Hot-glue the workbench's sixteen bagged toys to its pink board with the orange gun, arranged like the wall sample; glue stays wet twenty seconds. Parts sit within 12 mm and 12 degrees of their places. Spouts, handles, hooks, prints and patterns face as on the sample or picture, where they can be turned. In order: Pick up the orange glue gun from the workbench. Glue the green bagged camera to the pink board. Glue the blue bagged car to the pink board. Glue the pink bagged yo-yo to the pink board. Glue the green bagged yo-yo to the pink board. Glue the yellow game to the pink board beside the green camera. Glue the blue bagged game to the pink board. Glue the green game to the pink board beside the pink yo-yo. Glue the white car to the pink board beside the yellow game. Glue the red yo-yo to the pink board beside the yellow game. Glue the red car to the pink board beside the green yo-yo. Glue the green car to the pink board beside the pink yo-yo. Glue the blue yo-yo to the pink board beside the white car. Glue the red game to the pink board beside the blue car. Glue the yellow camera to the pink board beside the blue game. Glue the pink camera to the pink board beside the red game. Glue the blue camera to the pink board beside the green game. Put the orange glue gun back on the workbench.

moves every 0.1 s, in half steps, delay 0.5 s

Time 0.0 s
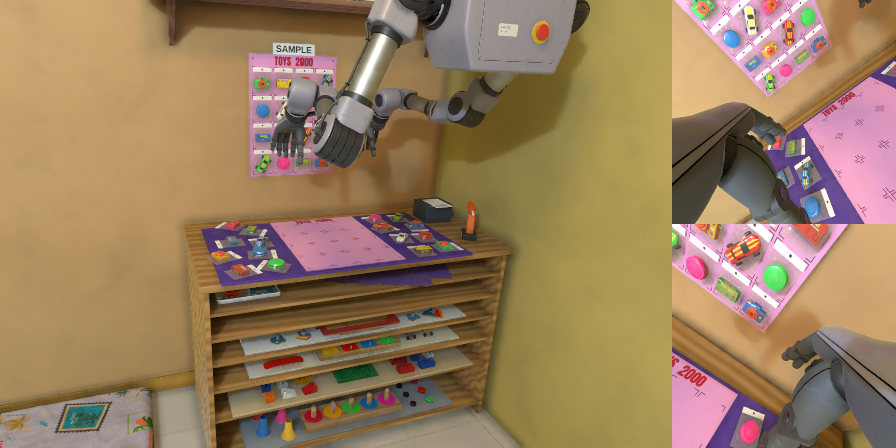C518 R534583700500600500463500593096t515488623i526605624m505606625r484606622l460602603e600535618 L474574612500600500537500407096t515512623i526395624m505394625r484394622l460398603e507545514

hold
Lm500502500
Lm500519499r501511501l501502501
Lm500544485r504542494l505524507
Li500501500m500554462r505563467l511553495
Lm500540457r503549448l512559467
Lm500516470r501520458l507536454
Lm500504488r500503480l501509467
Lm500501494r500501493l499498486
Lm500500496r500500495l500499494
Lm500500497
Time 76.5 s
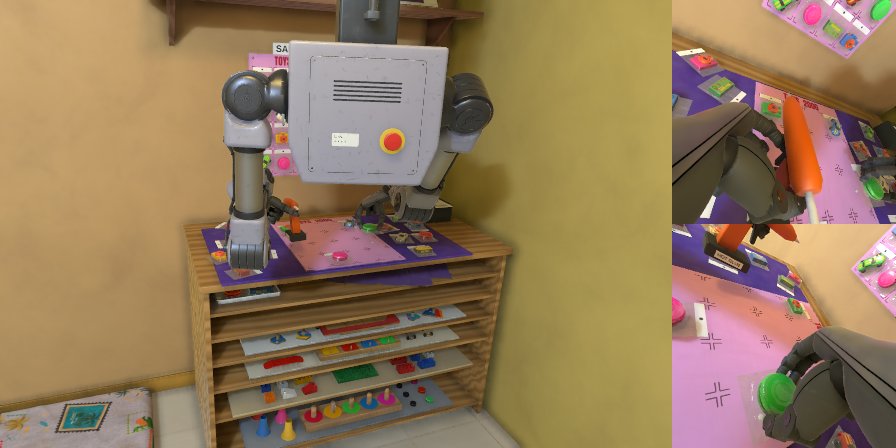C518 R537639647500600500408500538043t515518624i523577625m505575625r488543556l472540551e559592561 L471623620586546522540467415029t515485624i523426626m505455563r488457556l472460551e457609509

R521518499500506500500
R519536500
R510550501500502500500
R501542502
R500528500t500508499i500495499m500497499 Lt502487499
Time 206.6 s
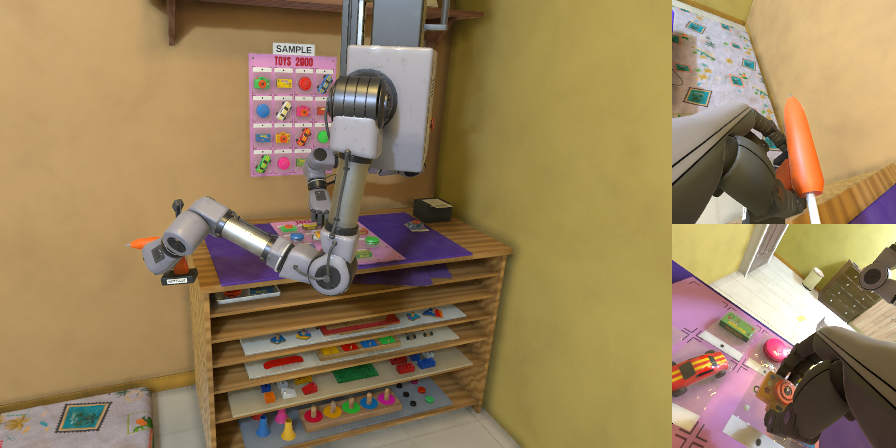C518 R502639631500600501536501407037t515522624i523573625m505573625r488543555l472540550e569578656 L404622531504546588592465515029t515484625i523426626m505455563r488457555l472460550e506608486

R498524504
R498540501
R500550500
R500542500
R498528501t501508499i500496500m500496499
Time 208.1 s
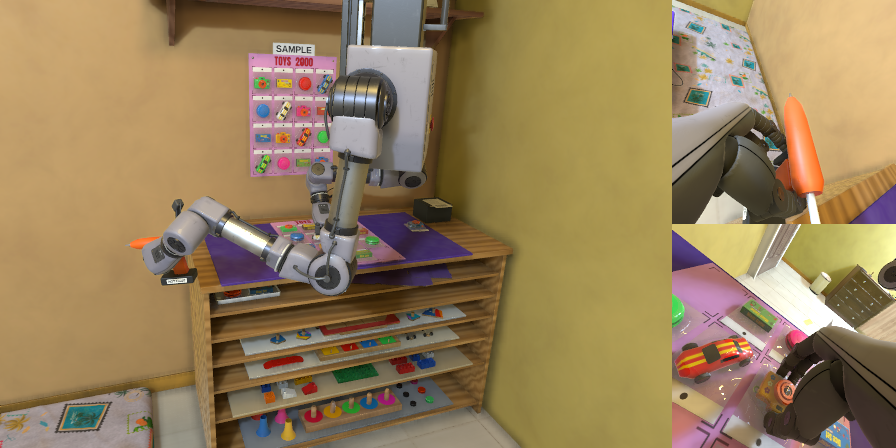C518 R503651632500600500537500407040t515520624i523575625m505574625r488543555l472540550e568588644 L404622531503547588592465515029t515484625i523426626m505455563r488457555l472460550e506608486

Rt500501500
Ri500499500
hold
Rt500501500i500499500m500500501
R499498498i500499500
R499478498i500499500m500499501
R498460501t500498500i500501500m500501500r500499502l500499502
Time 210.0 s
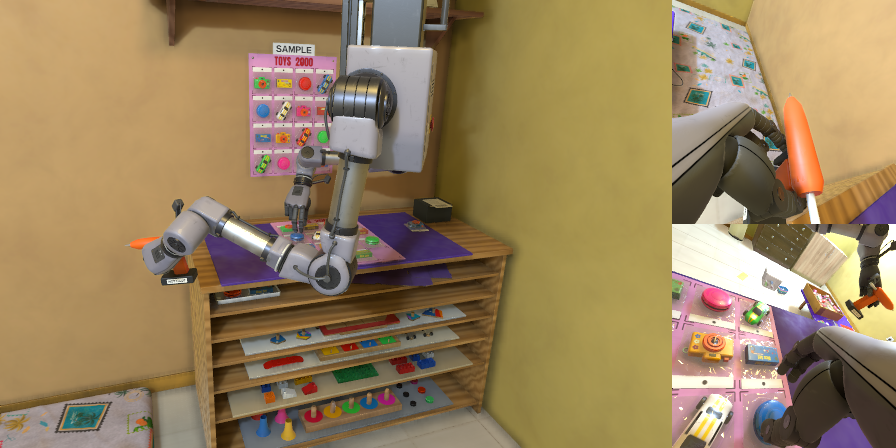C518 R472640647501600500466500406053t515513624i524581625m505581626r489540566l473537559e556582657 L404622531503547588592465515029t515484625i523426626m505455563r488457555l472460550e506608486

R389502553503576501500
R388500554503578501500
R387500552503578501500
R394500550503572501500
R418500538503556501500
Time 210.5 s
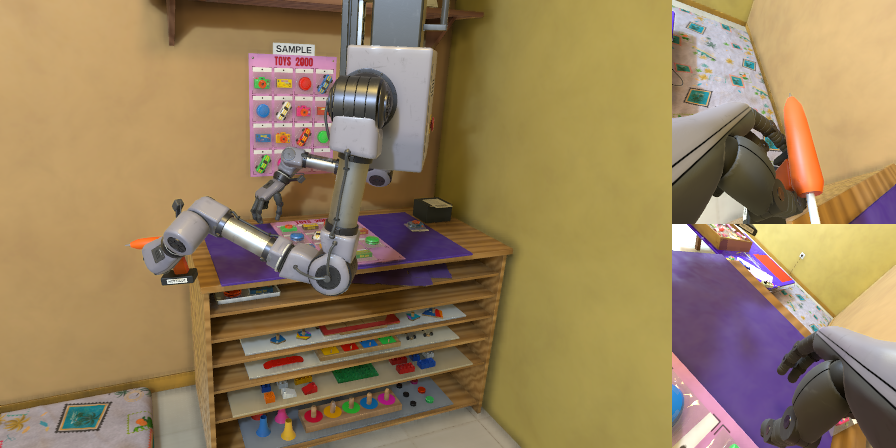C518 R442640662500600498412500453054t515513624i524581625m505581626r489540566l473537559e538592648 L404622531503547588592465515029t515484625i523426626m505455563r488457555l472460550e507608486

R444500524504540500500
R474502511504520500500
hold
R499502498
hold
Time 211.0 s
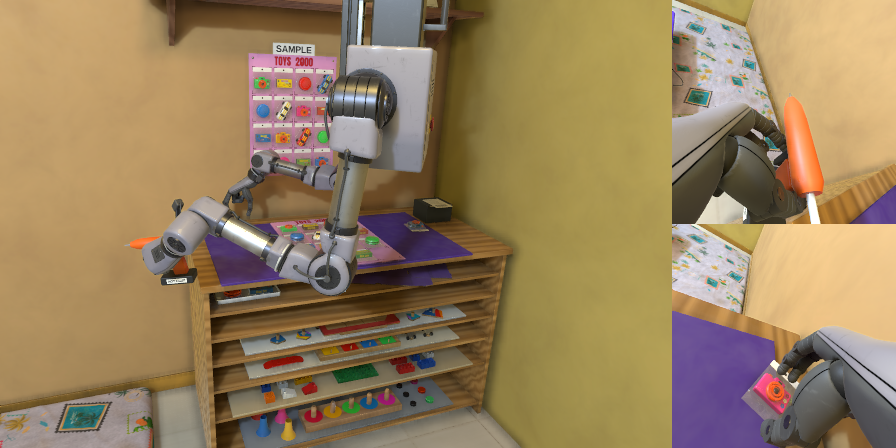C518 R414640676499600498401500517054t515513624i524581625m505581626r489540566l473537559e510594635 L404622531503547588592465515029t515484625i523426626m505455563r488457555l472460550e507608486

R497502499
R497512499500502500500
R500522500
R500538500502502499500
R500552500t500502500i500498500m500498499
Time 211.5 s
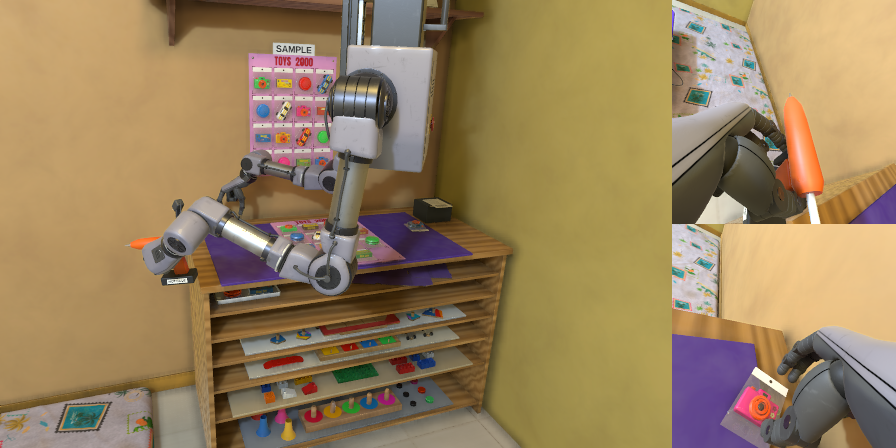C518 R411640677499600500403500525054t515513624i524581625m505581626r489540566l473537559e505593633 L404622531503547588592465515029t515484625i523426626m505455563r488457555l472460550e506608486

R499548498500500500500t500501500i500499500
R499532498t500505500i500498500m500497500
R500514500t500501500m500499500
hold
Rt500505500i500497500m500498500r500500499
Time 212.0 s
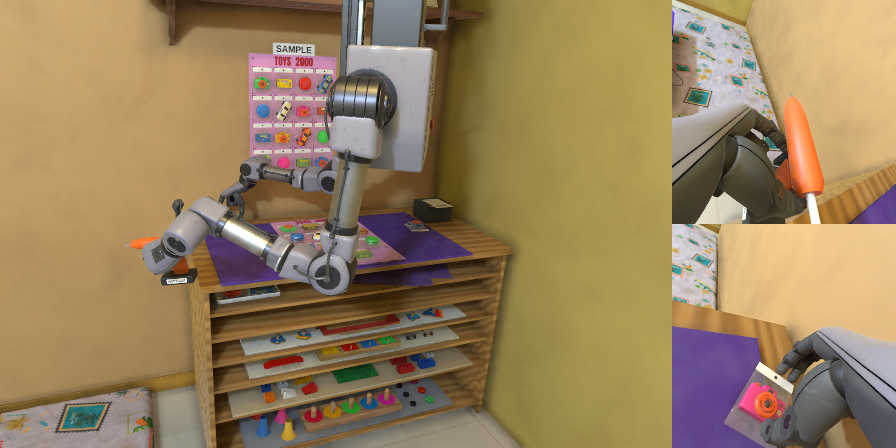C518 R411648677500600500404500527053t515513624i524580625m505580625r489540566l473537559e504593631 L404622531503547588592465515029t515484625i523426626m505455563r488457555l472460550e506608486

Rt501510499i500495499m500496499r500500497l500500498
Rt501512499i500494500m500495499
Rt501511499i500495500m500495500r500500497l500500497
Rt500509499i500496500m500495500r500500497
Ri500494499m500494499l500500498
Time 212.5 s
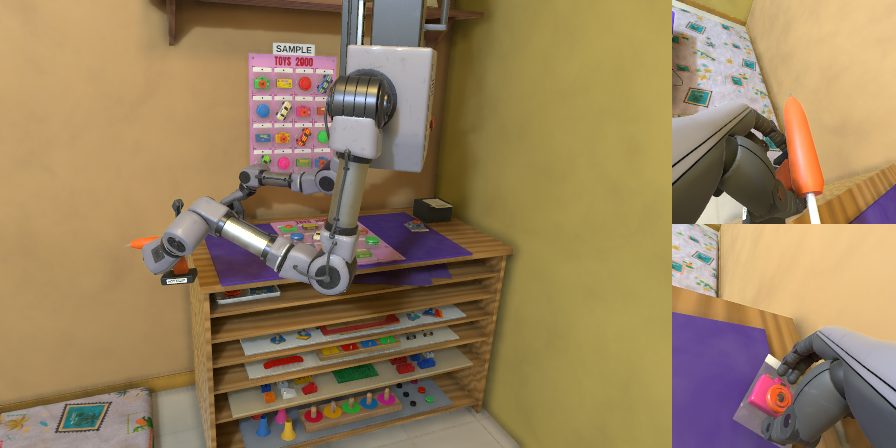C518 R411652677500600500404500526048t515515624i523578625m505578625r489540566l473537559e503593630 L404622531503547588592465515029t515484625i523426626m505455563r488457555l472460550e506608486

Rt500509498i499493499m500494499r500500497l500500498
R500498500t500510498l500500498 L497498499
R500480500r500501497l500501498 L489500502502496492500
R501458497 L475500506506492482500
R503446489 L453500512509486469500
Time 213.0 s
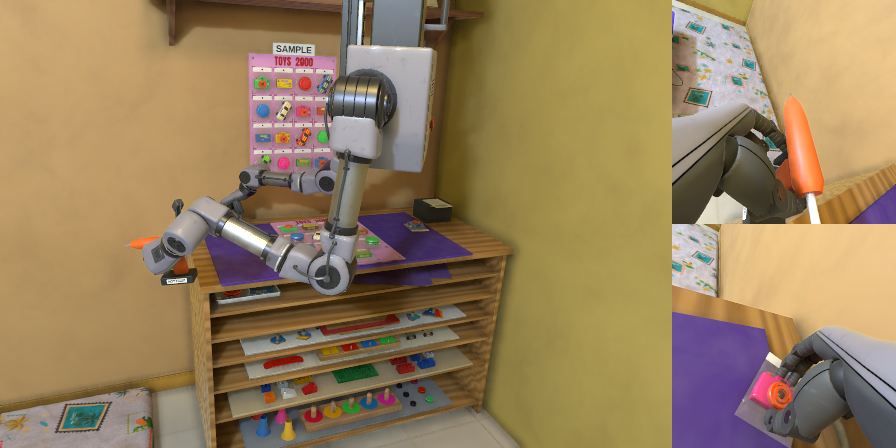C518 R411652677500600500404500526036t515522624i523574625m505573625r489540561l473538556e503593631 L404622531503547588592465515029t515484625i523426626m505455563r488457555l472460550e506608486

R509448472500502500500t502510498i500495499r500501499l500501498 L437502515512480458500
R523468437500504500500 L429502515512478453500
R539488402499506498500 L429502515512478451500
R548498382499508498500r500501499l500501499 L431502514512478451500
R548498378498508501500 L429502515512478451500
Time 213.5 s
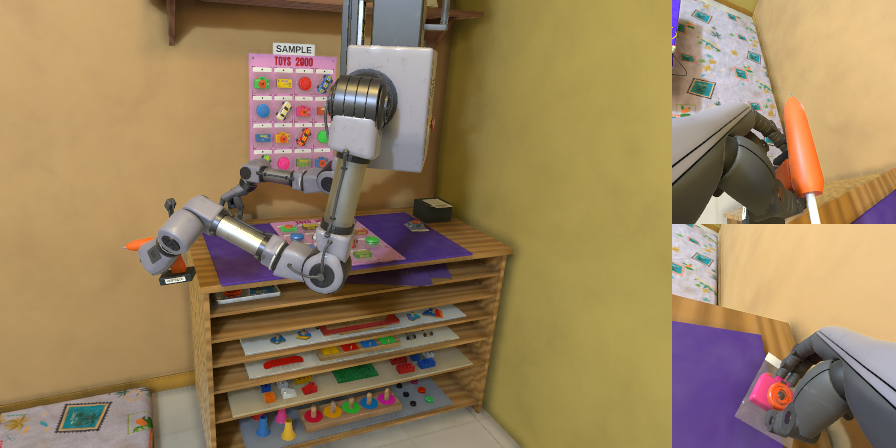C518 R411644676500600501404500526036t515522624i523573625m505573625r488541557l473538553e505594631 L399622533504542591586452519029t515484625i523426626m505455563r488457555l472460550e499607488

R548498378498508501500 L428502516512478451500
R546498383499508498500 L434502514512478453500
R536500408499506498500 L450500509509482464500
R522500440 L468500505504488476500
R513500471 L485500507
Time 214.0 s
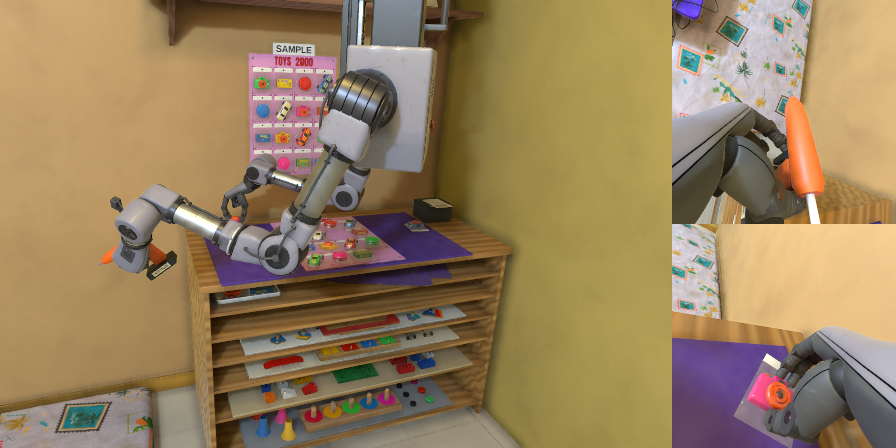C518 R421639651499600501405499532036t516522624i523573625m505573625r488543556l472540551e519604614 L380623537501529596550417524029t515484625i523426626m505455563r488457555l472460550e475598493

R504500491499500498500 L496500505501498497500
hold
hold
L499498498
hold
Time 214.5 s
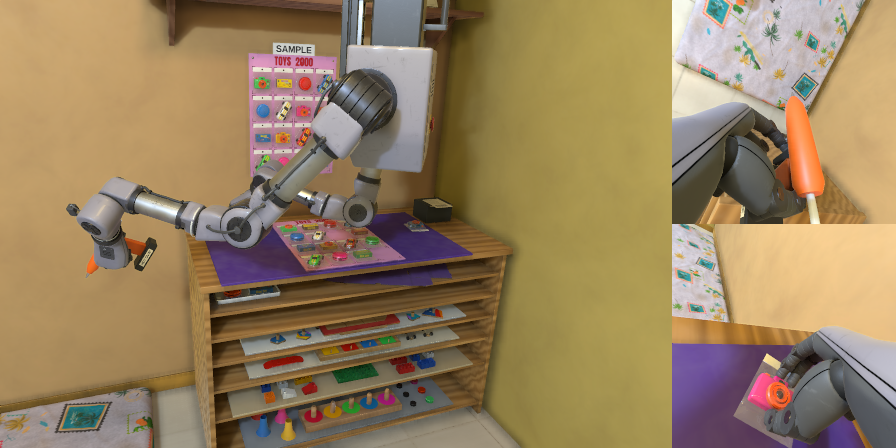C518 R430639630500600501407499536036t516522624i523573625m505573625r488543556l472540551e525608592 L368623540496522597521405523028t515484625i523426626m505455563r488457555l472460550e459587496

hold
hold
L499500498t504487498i498514497
hold
hold
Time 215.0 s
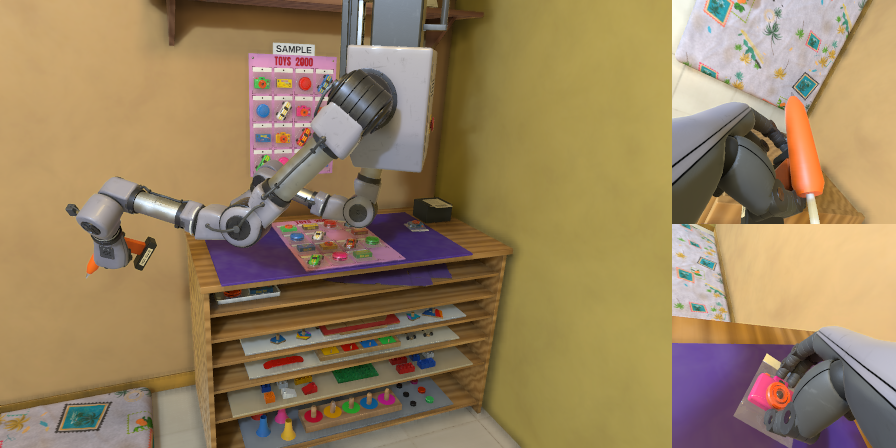C518 R430639630500600500407500537036t516522624i523573625m505573625r488543556l472540551e525608592 L368623540496522597521405523028t515484625i523426626m505455563r488457555l472460550e459587496

hold
B499500498
B497500493
B494501485
B492502477
B489503469
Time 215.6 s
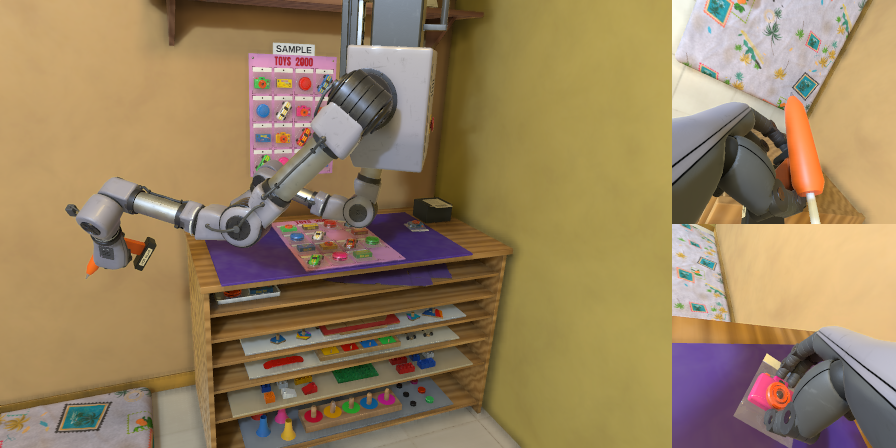C518 R430639630500600500407500536036t516522624i523573625m505573625r488543556l472540551e525608592 L368623540496522597522405523028t515483625i523426626m505455563r488457555l472460550e459587496

B485503462
B483503455
L503500501 B481504449
Rt500510498m500494498 B479505443
B476505437
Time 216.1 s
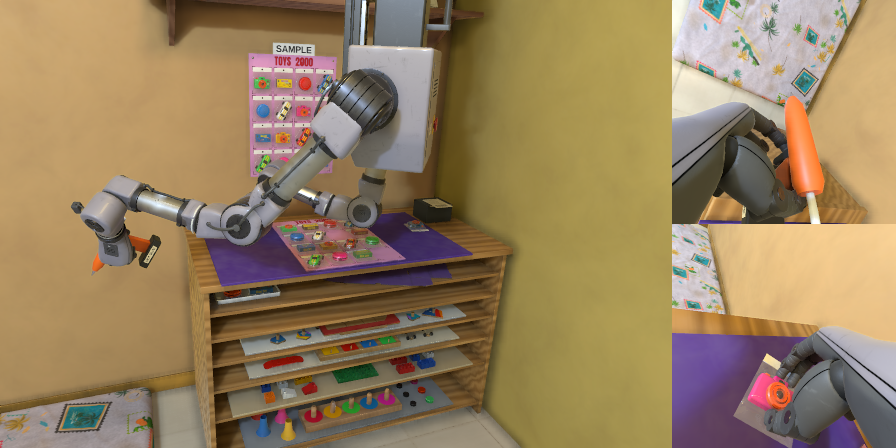C518 R437639635500600500409500541036t516522624i523573625m505573625r488543556l472540551e532608591 L370623547501522598523405521028t515483625i523426626m505455563r488457555l472460550e459587499

B475506432
B473506428
B472507424
B470507420
B470507420
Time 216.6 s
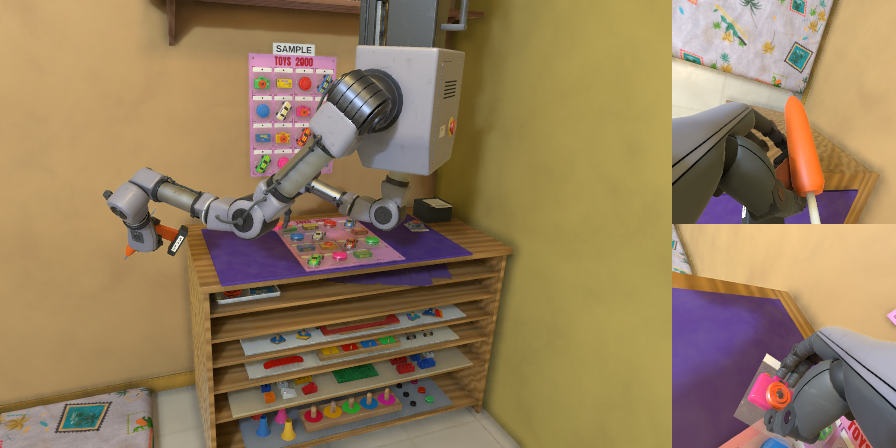C518 R466639647500600500418500558035t515522624i523573625m505572625r488543556l472540551e552608586 L384623575519522596526405517028t516483625i523426626m505455563r488457555l472460550e463587511

B469508417
B470508417
B470508417
B469508416
B470507420
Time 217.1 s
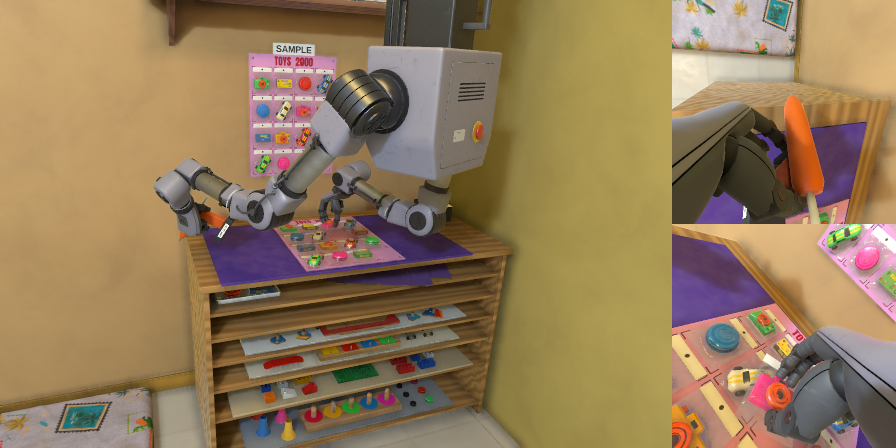C518 R513639655500600500438500578035t515522624i523573625m505572625r488543556l472540551e579608572 L414623608545522586530405509028t516483625i523426626m505455563r488457555l472460550e471587526

B471507421
B472507423
B473506427
B475505434
B477505439
